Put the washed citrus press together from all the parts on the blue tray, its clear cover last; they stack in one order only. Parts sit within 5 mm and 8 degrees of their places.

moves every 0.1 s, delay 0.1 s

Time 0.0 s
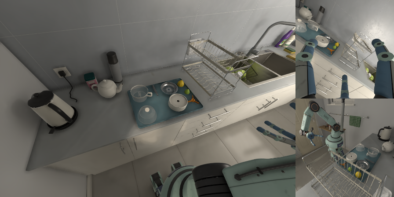C550 R631603304454508589588489547142t500418647i571541647m429541647e608528258

hold
B502497500
B507490500
B513482500
B518476500
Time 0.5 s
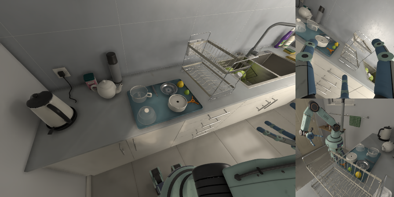C550 R631603305454508589588489546142t500418647i571541647m429541647e608528259

B518476499
B514480499
B508489500
hold
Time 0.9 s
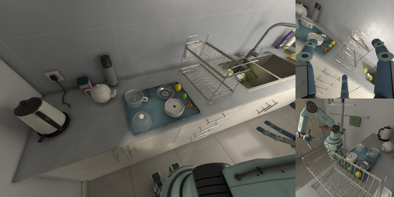C550 R630603304454508588588489547142t500418647i571541647m429541647e607528257

hold
hold
hold
hold
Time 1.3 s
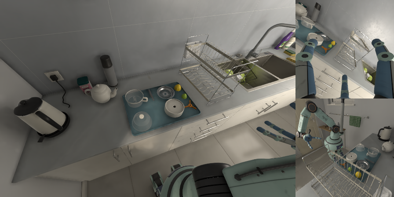C550 R631603304454508588588489547142t500418647i571541647m429541647e608528258

hold
hold
R493500505496499498500t500505500i495497500m505497500
R485500510492498494500t500512500i490494500m510494500
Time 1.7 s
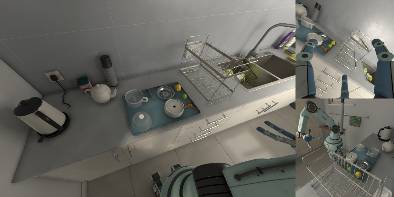C550 R629603305454510588587489547142t500419647i569540647m431540647e606527259

R476499516486498488500t500511500i490494500m510494500
R470500520480497482500t500509499i491495499m509495499
R466502523478496476500t500506500i491495500m509495500
R466503523478495472500t500505500i490495500m510495500
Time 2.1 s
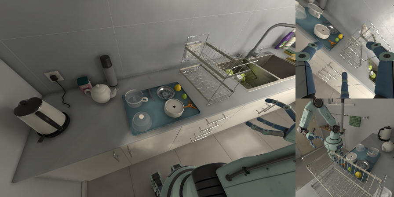C550 R618604313457544579581481555115t500433647i556532647m444532647e584514265

R465505522479493469500t500506500i490494500m510494500
R465506522481491468500t500507500i490494500m510494500
R464508523484489467500t500508500i490494500m510494500
R464510524488487468500t500508500i490494500m510494500
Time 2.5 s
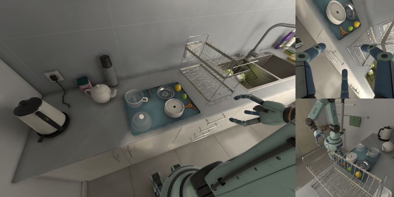C550 R603608323479579557560465572092t500441647i544526647m456526647e550506264

R461512526491485468500t500508500i490494500m510494500
R458514527494482469500t500509500i490494500m510494500
R455516528498479472500t500509500i489494500m511494500
R454519530500478476500t500511500i489494500m511494500
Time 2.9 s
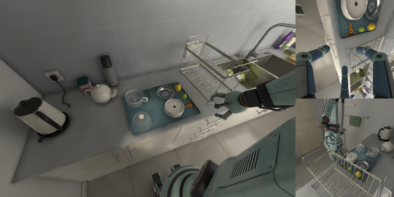C550 R585614335505588547518453586066t500452647i532519647m468519647e538505253

R454520531500478481500t500512500i495497500m505497500
R453521532500478486500t500512500i495497500m505497500
R452521532499478492500t500512500
R453521532496479496500t500503499i493496498m507496498
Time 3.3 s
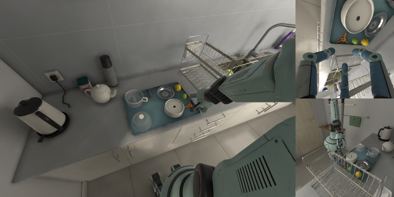C550 R565623349509586549478453586045t500467647i525515647m475515647e543506260

R453521532493481499500t500512496i483490493m517490493
R453521533491482501500t500505499i495497498m505497498
R452521534487482501500t500512497i490494496m510494496
R453521534484483501500t500497502i510506504m490506504
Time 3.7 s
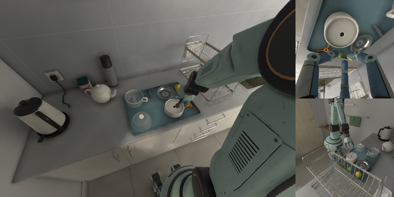C550 R544632363498592538454465582022t500476645i515508643m485508643e543510279

R453521534482484500500
R454520534482485498500
R454519534483486496500
R455517533485487496500
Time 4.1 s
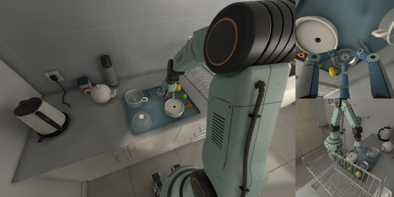C550 R523641377495599512435488575039t500472646i524514647m476514647e536523303

R460514528489489496500
R467511523494492496500
R476507517498496498500
R484504511500498500500
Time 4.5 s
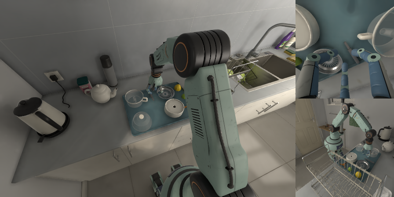C550 R510645387500600500427500568040t500472646i524514647m476514647e529535314

R492502505
hold
hold
hold
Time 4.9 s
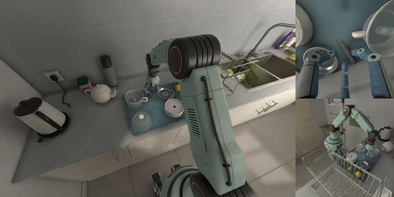C550 R506646389500600500426500567040t500472646i524514647m476514647e527538317

R501506502
R502513503
R503517505
R504518505500499500500
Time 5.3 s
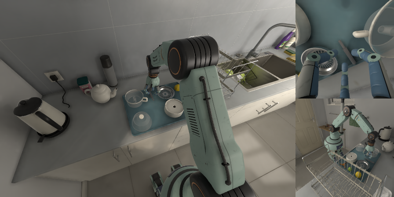C550 R507651390500600500426500567040t500472646i524514647m476514647e527540319

R503520504
R502521502
R501519501
R500516500
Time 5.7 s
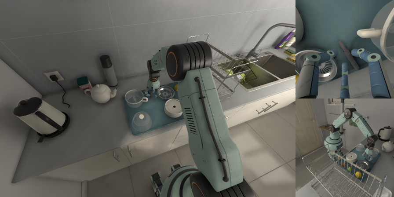C550 R508659391500600500425500566040t500472646i524514647m476514647e527544322

R499512500
R500509500
R500505500
hold
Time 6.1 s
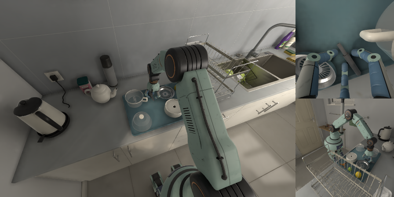C550 R508663391500600500425500566040t500472646i524514647m476514647e526547324

Rt500506500i494497500m505497500
Rt500512500i489494500m511494500
Rt500512500i489493500m511494500
Rt500507500i495497499m506497499
